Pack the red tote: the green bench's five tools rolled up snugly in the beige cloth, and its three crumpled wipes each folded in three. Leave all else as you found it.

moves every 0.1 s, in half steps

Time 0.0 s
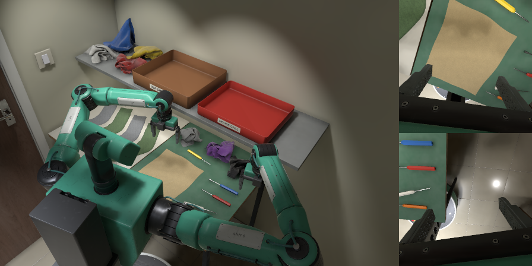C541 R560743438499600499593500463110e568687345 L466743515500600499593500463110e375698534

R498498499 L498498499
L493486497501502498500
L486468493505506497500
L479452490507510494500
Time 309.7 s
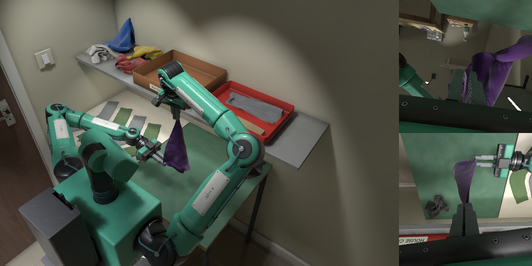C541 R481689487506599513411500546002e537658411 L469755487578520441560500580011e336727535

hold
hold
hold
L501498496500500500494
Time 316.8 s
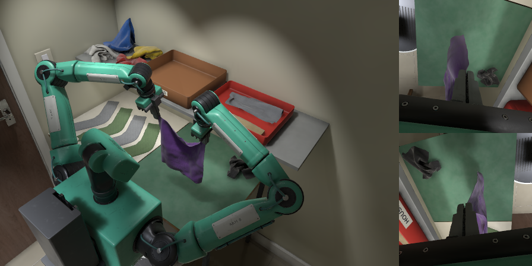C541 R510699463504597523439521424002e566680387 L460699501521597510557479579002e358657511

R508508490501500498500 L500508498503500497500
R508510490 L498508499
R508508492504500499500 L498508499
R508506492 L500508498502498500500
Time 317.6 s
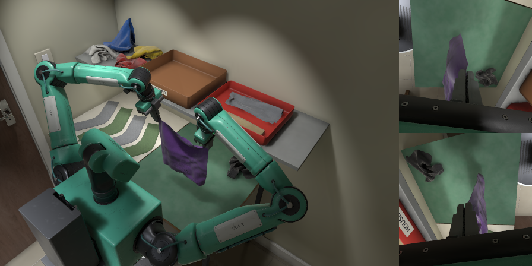C541 R513702461506597525439524424002e568683383 L460702501523596513556476579002e357658512

hold
hold
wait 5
R500496498 L498496499
R500490498e500490498 L498490499e501488496
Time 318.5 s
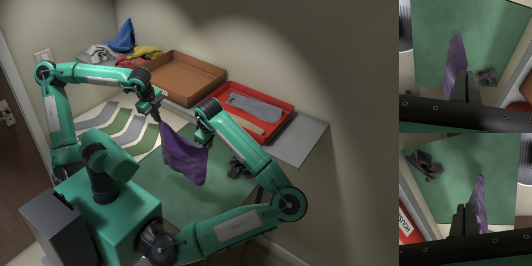C541 R513701461506597525439524424002e568683383 L460702501523596513556476579002e357658512

R498484499e500482498 L500484498e501480496
R497478497e500478500 L499476496e504476501
R497472497e500474502 L498472499e505472503
R500464498e500466502 L498464499e502466501
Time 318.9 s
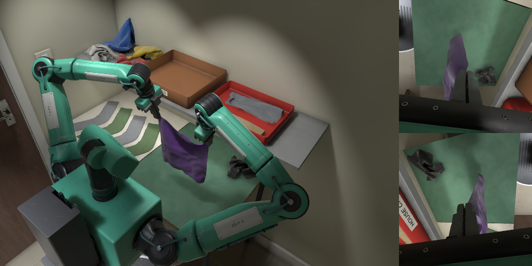C541 R513697461506597525439524424002e568678383 L460697501523596513556476579002e357652511

R500458498e500462502 L498458499e504462501
R498452499e499460502 L500452498e504458501
R498448499e499456504 L500448498e504458501
R500450498e499458502 L498450499e504458501
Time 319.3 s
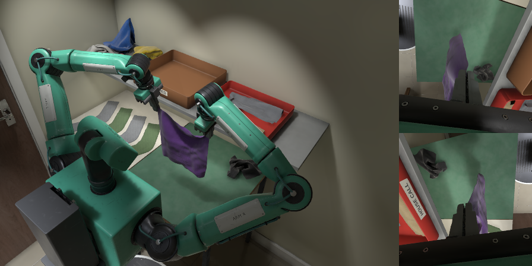C541 R513686461506597525439524424002e567668383 L461687501523596513556476579002e357643511

R500454498e500460502 L498456499e504458501
R498458499e500460502 L498460499e504458501
R498456499e500458502 L500456498e504458501
R498460499e500460500 L498458499e504460501
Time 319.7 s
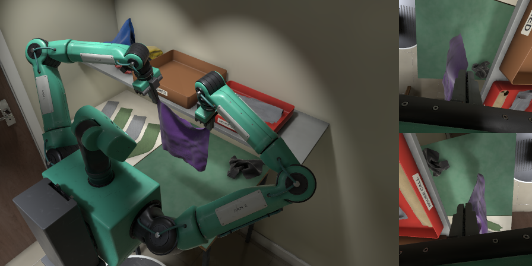C541 R513677461506597525439524424002e567659383 L461677501523596513556476579002e357634511

R500460498e500462502 L497458497e502460501
R499458496e500462502 L497458497e504460501
R497458497e500462502 L500458498e504460501
R498460499e500462502 L500462498e505462503
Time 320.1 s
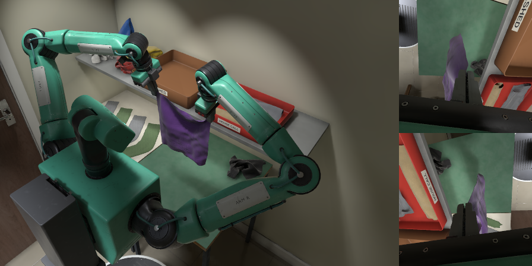C541 R513668461506597525439524424002e567650383 L461668501523596513556476579002e357625511

R498458499e500462502 L498458499e505460503
R500458498e500460502 L498458499e502458501
R500456498e500460502 L498456499e504458501
R498456499e500460502 L497458497e504460501
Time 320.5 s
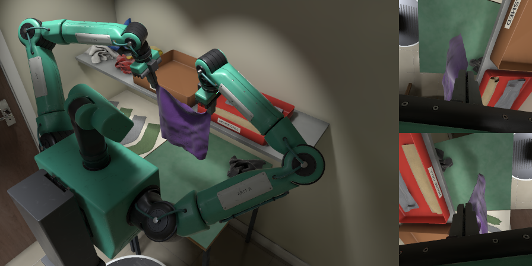C541 R513659461506597525439524424002e567641383 L460659501523596513556476579002e357616511

R498458499e500462502 L500458498e504460501
R498460499e500462502 L500460498e504460501
R499460496e502462501 L498460499e505460503
R499458496e500460502 L498458499e503458503
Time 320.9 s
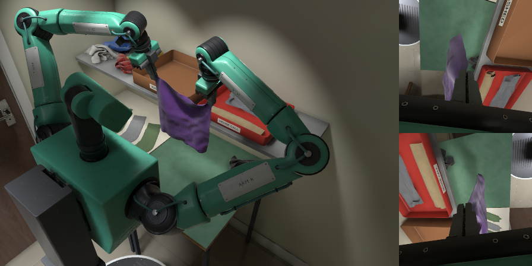C541 R513650461506597525439524424002e567632383 L461650501523596513556476579002e357607511

R498454499e500458502 L498454499e504458501
R498456499e500460502 L497456497e504458501
R498456499e500460502 L497456497e504458501
R498456499e500460502 L500454498e504458501
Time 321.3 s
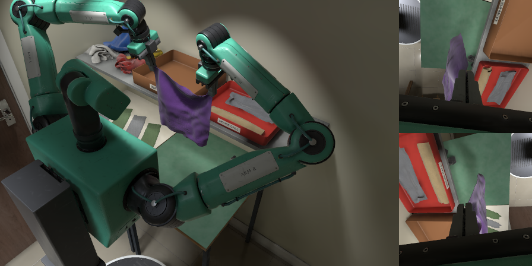C541 R513640461506597525439524424002e567622383 L460641501523596513556476579002e357597511

R497458497e500460502 L500458498e504460501
R499458496e500462500 L498460499e505460503
R500458498e500462502 L498458499e503460503
R498458499e500460502 L497456497e504458501
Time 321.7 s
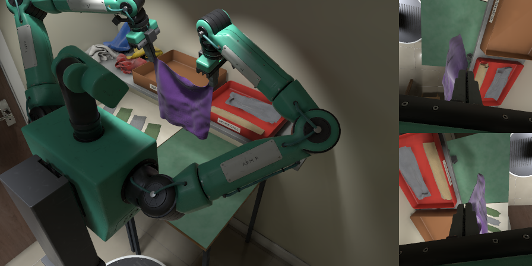C541 R513631461506597525439524424002e567613383 L461632501523596513556476579002e357588511

R498456499e500460502 L497456497e504458501
R497454497e500460502 L498456499e504458501
R497456497e500460502 L500456498e505460503
R498460499e500462502 L500458498e505460503
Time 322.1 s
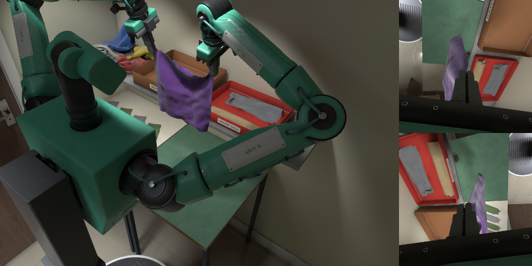C541 R513622461506597525439524424002e567604383 L461622501523596513556476579002e357579511

R500460498e500462502 L498460499e504460501
R500460498e500462502 L498460499e502460501
R497458497e500462502 L497458497e504460501
R497460497e500462502 L497460497e505460503
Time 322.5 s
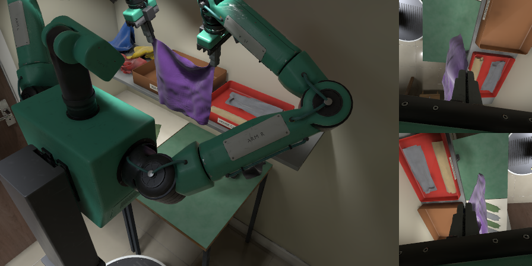C541 R513613461506597525439524424002e567595383 L461613501523596513556476579002e357570511

R498466499e502464501 L497466497e503460503
R500472498e504468499 L498472499e503464503
R500480498e502478500 L500480498e505476503
R498486499e500490502 L500486498e505488503
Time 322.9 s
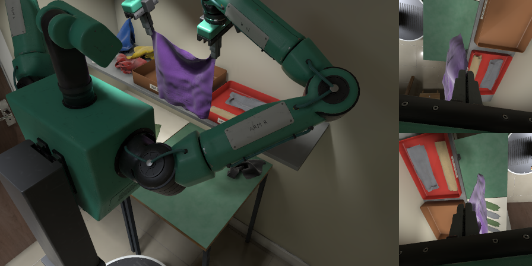C541 R513607461506597525439524424002e568588383 L460608501523596513556476579002e357563511

R498492499
hold
hold
R497496497
L497496497
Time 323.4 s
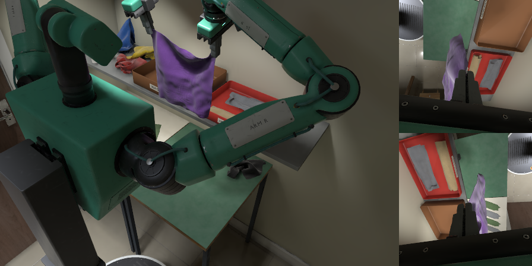C541 R513607461506597525439524424002e568588383 L461607501523596513556476579002e357562511

hold
hold
hold
hold
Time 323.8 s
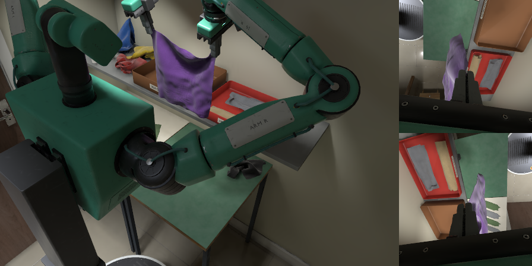C541 R513607461506597525439524424002e568587383 L461607501523596513556476579002e356562511

hold
hold
R519500492 L519500493
R538504487 L538504489
R552508486502500500500 L553506488502500500500
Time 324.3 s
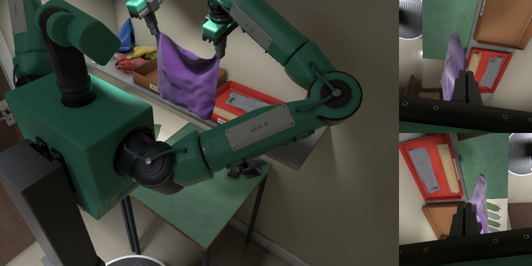C541 R518607460506597525439524424002e569590380 L466608500523596513556476579002e361561511

R559508488 L557506489
R559506490501500498500 L557506491502500500500e558484495
R558508495501500498500 L556508495e560486492
R557508499 L557510499501500498500e561492496
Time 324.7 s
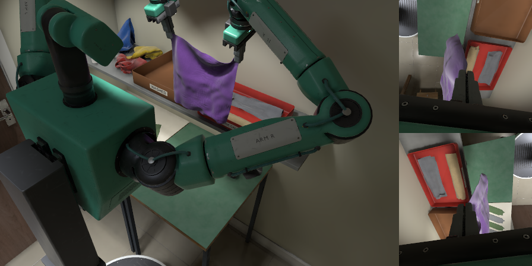C541 R532610458507596527439525425002e572596373 L479610498523596514556475579002e373557510

R558510503501502498500 L559510505
R560510509 L560510509503500497500
R560512511501500498500 L559512513
R559512515503500497500e505516488 L557512517
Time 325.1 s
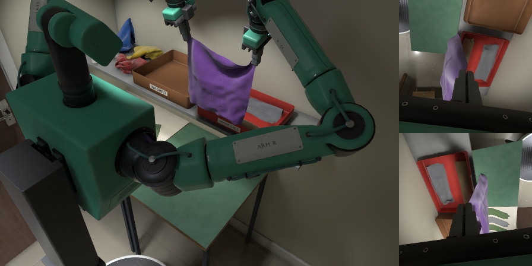C541 R546613460508596527439527425002e575601370 L493613501524596515556473578002e386557510

R556512520 L555512522501500498500
R554510530501500498500 L552512531503500497500
R553510541501500498500 L553512541503500497500e552514504
R553512549503500497500 L553512551e551518507
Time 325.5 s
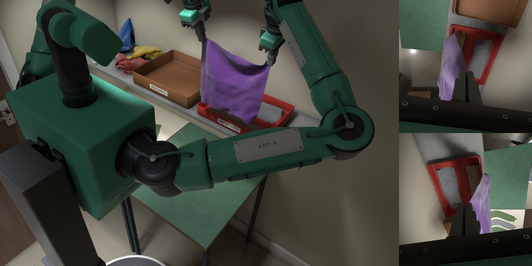C541 R559616468509595529439528426002e575604371 L506616509525595517556472578002e398560511

R554514553 L552512556501500498500e552524510
R552514556 L550514556503500497500
R548514556503500497500 L548516555
R543518553 L543518552503500497500
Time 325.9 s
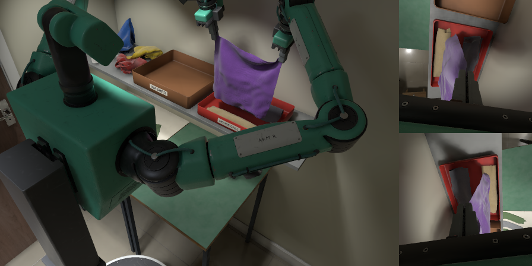C541 R571620480510595530440530426002e576605378 L518620521526595518556470578002e409565513

R538520549 L539520551
R534524548501500498500 L534524548
R531528546503502497500 L529528545501500498500
R529530543e497508531 L526532541e534528506
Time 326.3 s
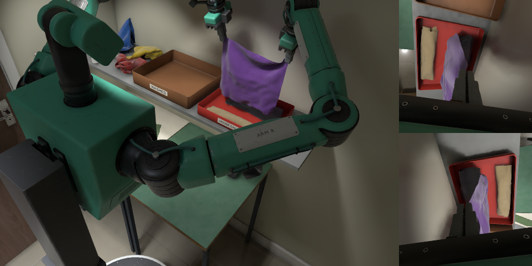C541 R580626491511594531439531427002e575608386 L526626532527595519555469577002e417572515

R525530537501500498500 L526532539503500497500
R520530532 L522530532
R517530529 L519532526
R516530525 L514530525
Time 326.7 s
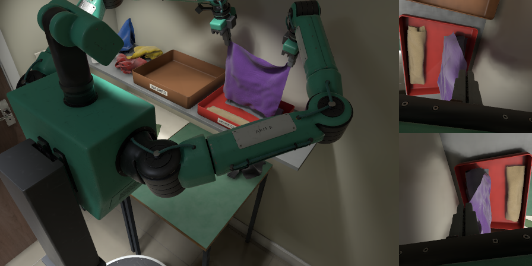C541 R585634498512594531440532427002e575610391 L532633539527594520555468577002e423577517

R513526522 L511528522
R505516511 L505516511
hold
L495496497
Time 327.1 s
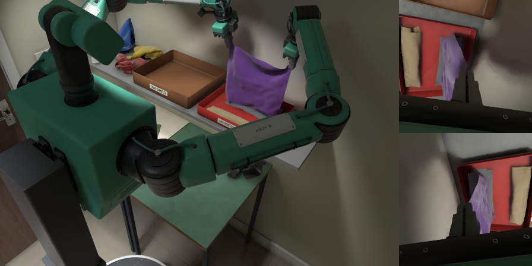C541 R587637501512594532440532427002e575611393 L534637541527594520555467577002e425580517

hold
hold
hold
R497500503 L495500503
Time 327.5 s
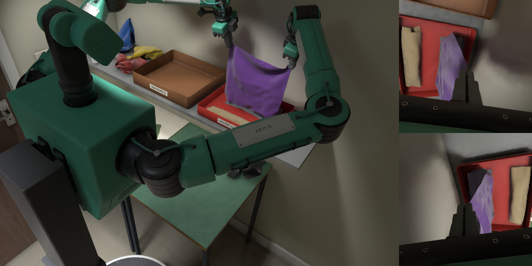C541 R587637501512594532440532427002e575611393 L534637541527594520555467577002e425580517

R495498503
hold
hold
hold
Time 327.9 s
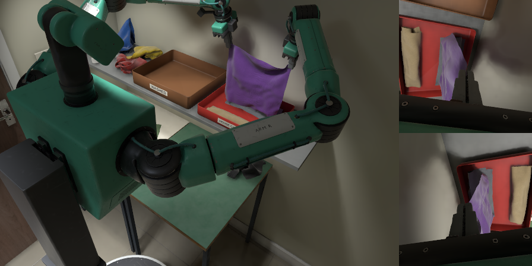C541 R586637501512594532440532427002e575611393 L533637542527594520555467577002e425580518

hold
hold
hold
hold
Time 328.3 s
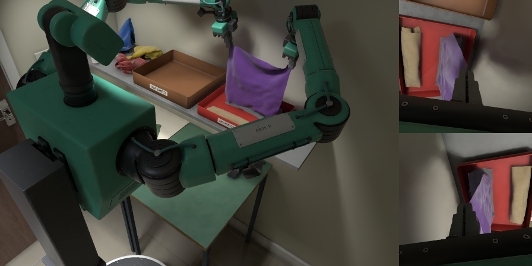C541 R587637501512594532440532427002e575611393 L533637542527594520555467577002e425580518

hold
hold
hold
hold
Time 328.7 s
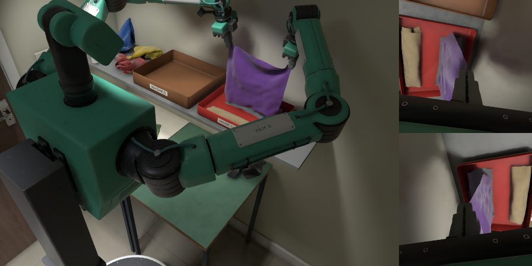C541 R587637501512594532440532427002e575611393 L533637542527594520555467577002e425580518

hold
hold
hold
R498506499500500498500 L494506499500500502500
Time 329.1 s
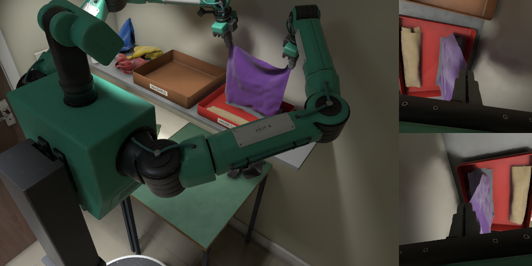C541 R587637501512594532440532427002e575611393 L533637542527594520555467577002e425580518

R498516499497500497500 L492516502501500504500
R497522497495500497500 L492522502499500506500
R495522495494500499500 L491524498
R489522490494500501500 L488524491499500504500
